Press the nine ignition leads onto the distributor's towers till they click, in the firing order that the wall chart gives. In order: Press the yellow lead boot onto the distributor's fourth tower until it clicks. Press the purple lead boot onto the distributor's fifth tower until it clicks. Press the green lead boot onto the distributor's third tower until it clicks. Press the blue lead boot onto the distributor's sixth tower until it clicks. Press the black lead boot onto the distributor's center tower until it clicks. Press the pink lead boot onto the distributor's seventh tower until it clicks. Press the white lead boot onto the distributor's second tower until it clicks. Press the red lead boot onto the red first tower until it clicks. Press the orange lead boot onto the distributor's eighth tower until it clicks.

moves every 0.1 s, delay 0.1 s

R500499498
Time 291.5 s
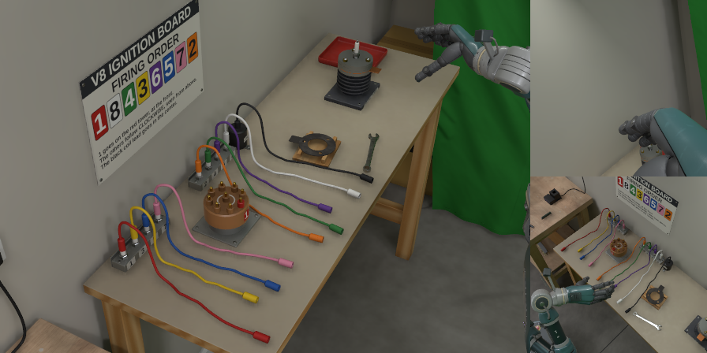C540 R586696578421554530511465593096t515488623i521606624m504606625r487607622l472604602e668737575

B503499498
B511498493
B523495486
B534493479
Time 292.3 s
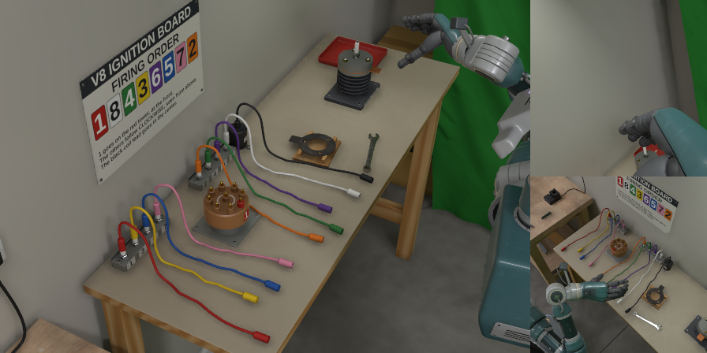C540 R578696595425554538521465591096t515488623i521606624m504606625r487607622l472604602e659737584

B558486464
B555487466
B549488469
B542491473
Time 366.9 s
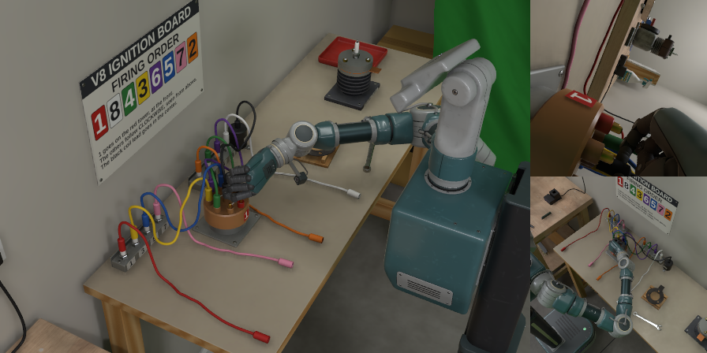C540 R480779565404529502496494400003t517535605i519559608m507545563r490543556l478542551e605762604

R500510499494499499500t505515493i503484490
R500507498498500499500t504515492
R500502498507500499500
R500499498510500499500
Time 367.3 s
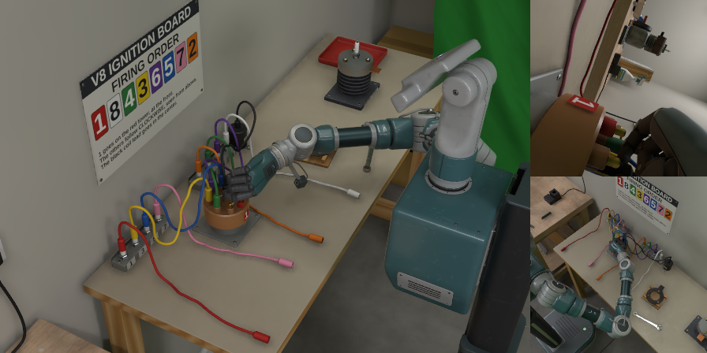C540 R480779565405530501496493400003t516535605i518559608m507545563r490543556l478542551e605762603

Re499489505
R500500498502500500500
hold
hold
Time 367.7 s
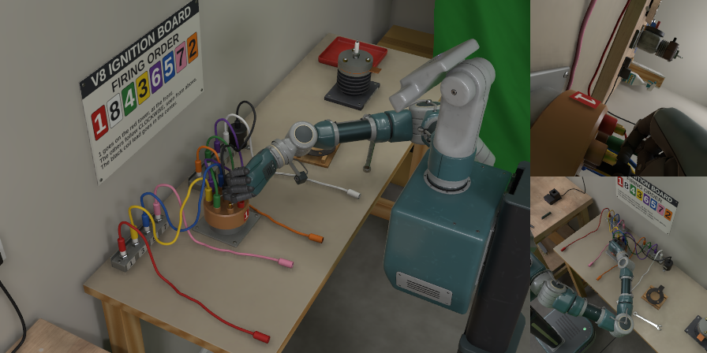C540 R480778565405530503496499400003t517534605i518559607m507545563r490543556l478542551e605759605

R500499498502500500500
R500498498504500500500
R500497498
hold
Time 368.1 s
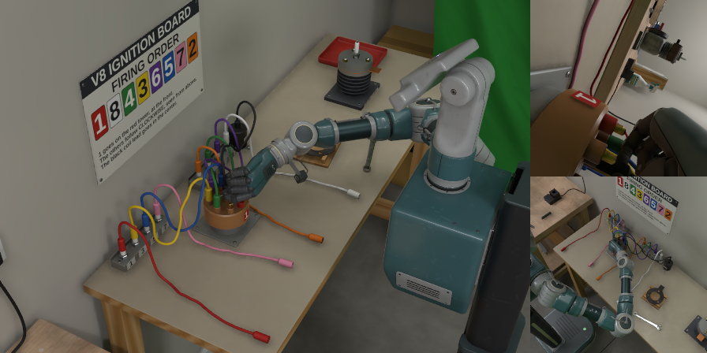C540 R480778565405531504496502400003t518534606i518558607m507545563r490543556l478542551e605758606

Rt500515492i503485491
hold
Rt500512494i502488494
R501500499t500504498i500495498
R501500499t500499500i500501500
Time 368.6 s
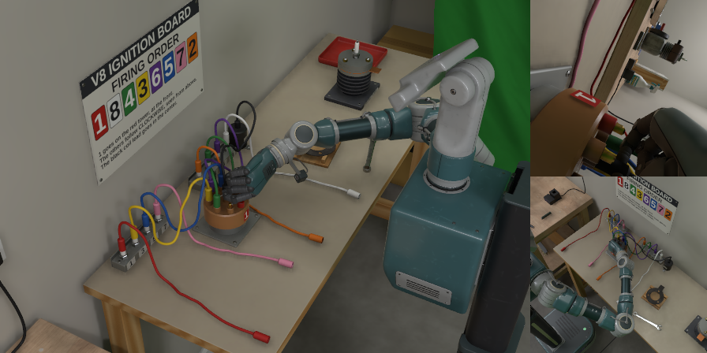C540 R480778565405530504496502400003t518534606i518558608m507545563r490543556l478542551e605758606

R502500498t500499500
R503500498t500498499i500501499
R508498498t500497500i500502499
R514495497500500499500t500494501i499506499m500499502r500499501l500499501
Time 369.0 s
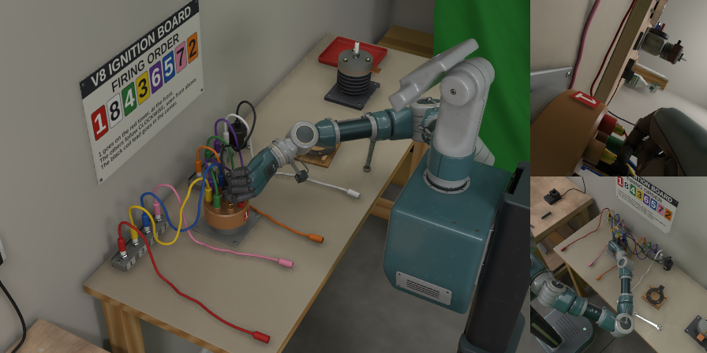C540 R481778565405530504496502400006t518532606i518561608m507545563r490543556l478542551e606757606

R519492494500501496500t499496500i499505500m500499505r500498504
R522491490498501491500t499498500m500500506r500499503l501498505
R521491487496502483500m500500506r500499507l501499503
R519493486495504477500m500500505l501499505
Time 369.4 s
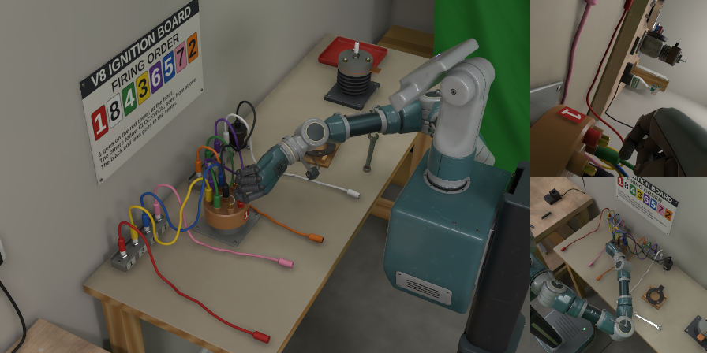C540 R489775563408539505495500400013t517527606i517566607m507545569r490541560l478540554e611749608

R516496485494505473500m500499504r500499505l501499504
R514500485494506472500m500499503r500500502l500499504e484482505
R511502484494506472500r500500501l500500502
R510502485494506472500
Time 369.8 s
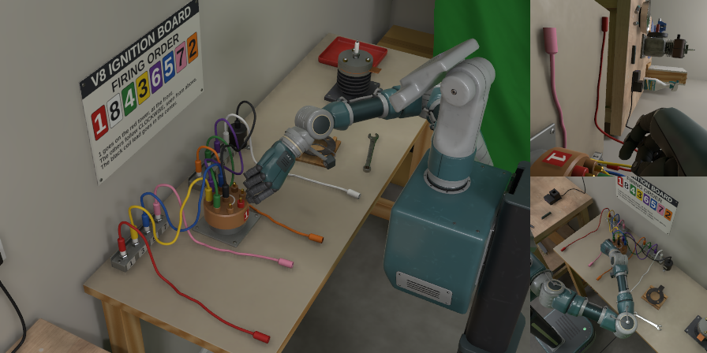C540 R496776557429570506487496401012t517527606i517566607m507543574r490540566l478539559e604741611

R509504484493505472500
R508506484493505472500
R507508483494505473500
R507509482494505473500
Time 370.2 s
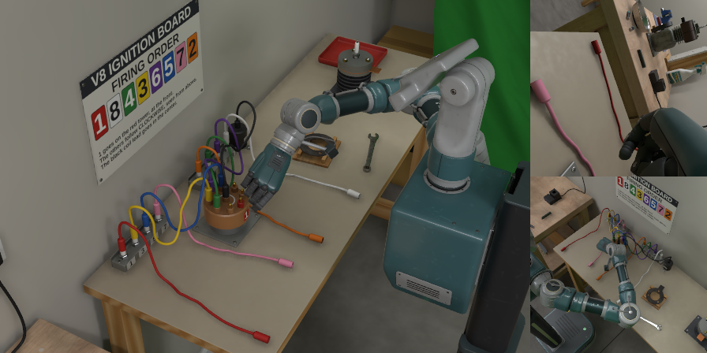C540 R501779551462592502478493403012t517527606i517566607m507543574r490540566l478539559e592740610

R507512482494505473500
R507514482494505473500
R507517482494505473500e472504492
R507520481494505473500e473506491
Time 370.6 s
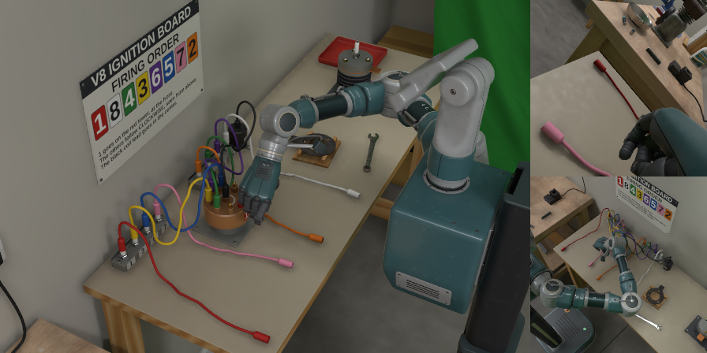C540 R505784544500600495469495405012t517527606i517566607m507543574r490540566l478539559e580742608

R507524480495505476500e476509490
R507526480496504479500
R507525483497503486500
R506521487
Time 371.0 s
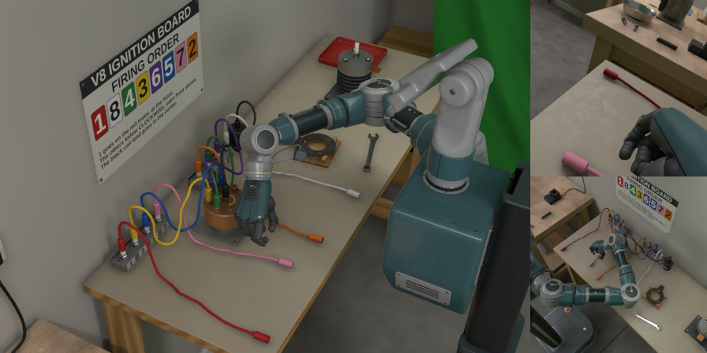C540 R509794536532594487462500408012t517527606i517566607m507543574r490540566l478539559e572746604

R504513492500501499500
R502504496500500500500
R500500498
hold
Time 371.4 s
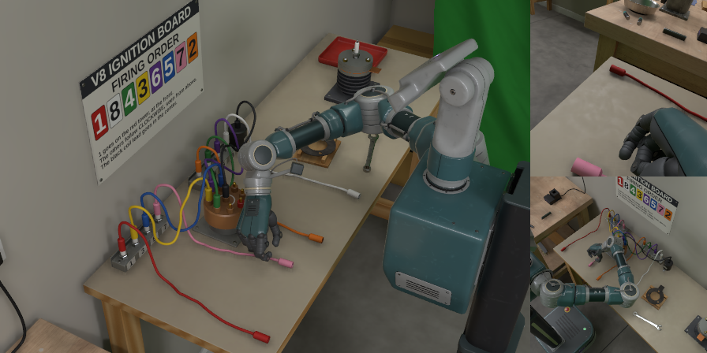C540 R511798534534593486461500408012t517527606i517566607m507543574r490540566l478539559e571748603

hold
hold
R500499500
hold
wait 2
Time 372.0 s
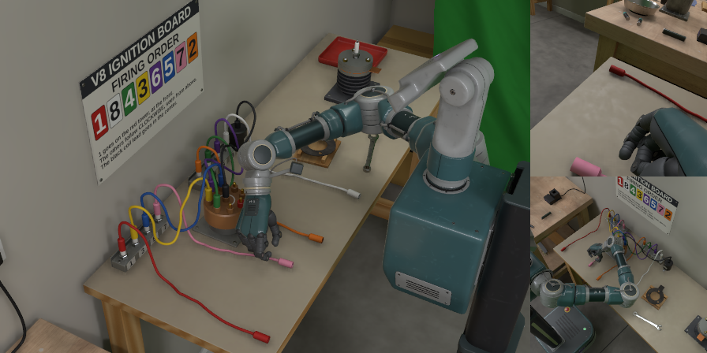C540 R510798534534593486461500408012t517527606i517566607m507543574r490540566l478539559e571748603

R505502497
R510506495500501500500
R512509494
R512511495500501500500
R511512495500501500500
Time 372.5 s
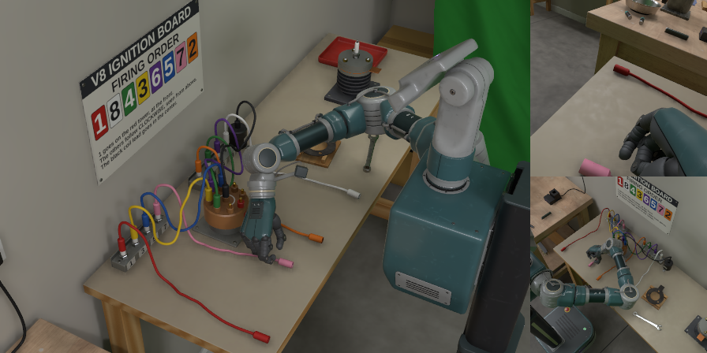C540 R514801532534593485460500408012t517527606i517566607m507543574r490540566l478539559e575750604

R509513495
R506512497500501500500
R503510498
hold
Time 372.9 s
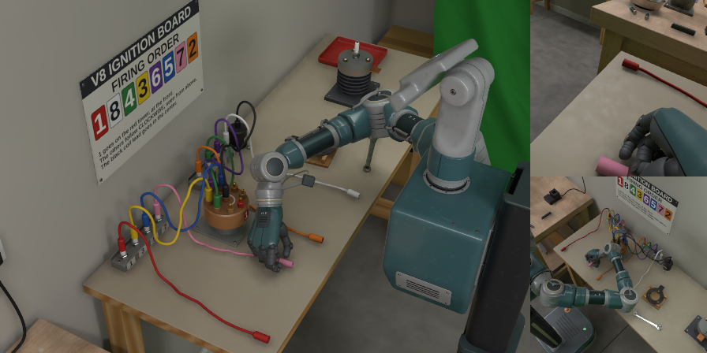C540 R517806531534593485459500409012t517527606i517566607m507543574r490540566l478539559e577752604

hold
hold
Rt500505501i500496501
R500499499
Rt500504500i501495500
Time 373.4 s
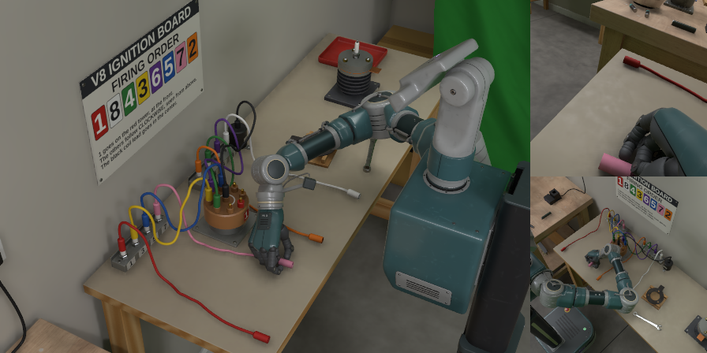C540 R517807531534593485459500409009t518530606i518564608m507543574r490540566l478539559e577752604

R500499498t500502500i501494500
Rt500502500i501494500
Rt500500498i500497498
Rt501507495i501493494m500500498r500500498l501500498
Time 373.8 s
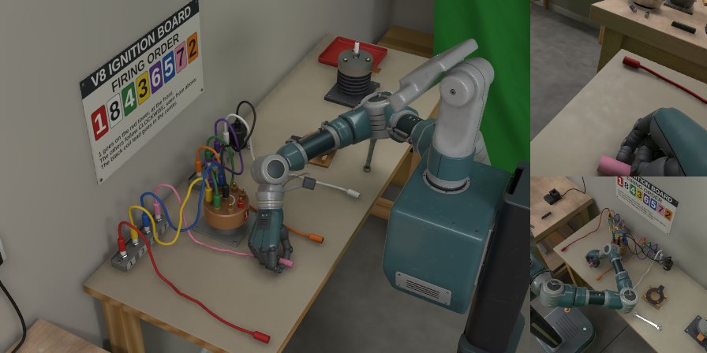C540 R517807531534593485459500409005t517532607i518559609m507543574r490540566l478539559e577752604

Rt502514492i503488491m500500497r500500497
Rt502515493i503487493m500500497l501500497
Rt501515493i501485493m500500497r500500497
Rt502515493m500500497r500500497l501500497
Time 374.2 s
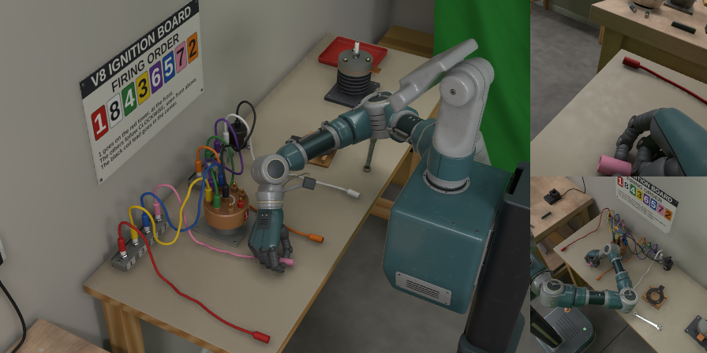C540 R517807531534593485459500409002t518534605i519558607m507543571r490540563l479539557e577752604

Rm500500497r500500497
Ri502485491m500500497r500500497l500500498
Ri502485490m500500497r500501497l500500498
hold
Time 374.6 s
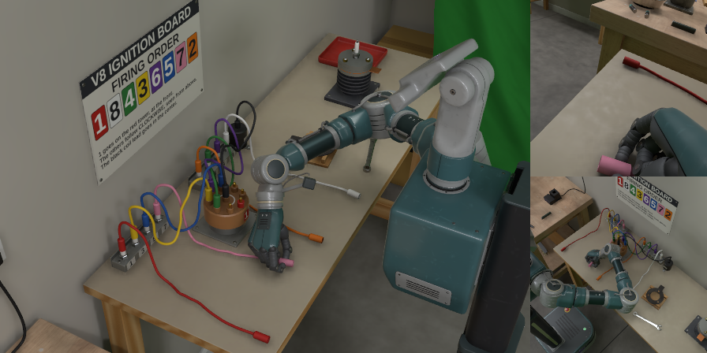C540 R517807531534593485459500409002t517534606i519558608m507543567r490540559l479539554e577752604

Rm500500497r500501498l500501498
hold
R501498499
R501493500500500501500i503485491m500501499r500501499l500501499
